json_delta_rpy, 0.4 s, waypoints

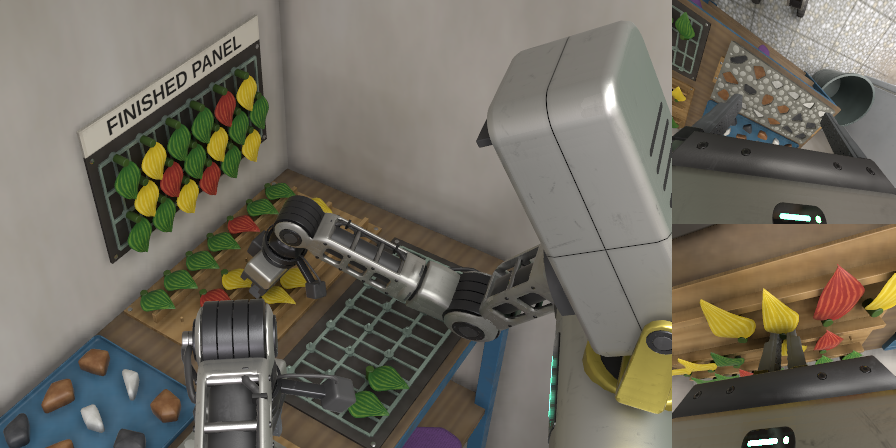R 549 -369 29, 39 -15 -91, 35 94 0, 9. L 385 123 300, 0 0 -100, 0 100 0, 110. Base. Camera 197 544 1042, 18 -72 -67, -97 -23 -1

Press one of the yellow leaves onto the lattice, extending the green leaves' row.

{"right": {"position": {"x": -35.9, "y": 12.2, "z": 33.7}, "rotation": {"roll": 0.1, "pitch": -0.1, "yaw": 0.0}, "grip": 0.07}, "left": {"position": {"x": 0.0, "y": 0.1, "z": 0.0}}, "base": {"forward": 0.1, "left": 0.0, "turn_left": 0.0}}
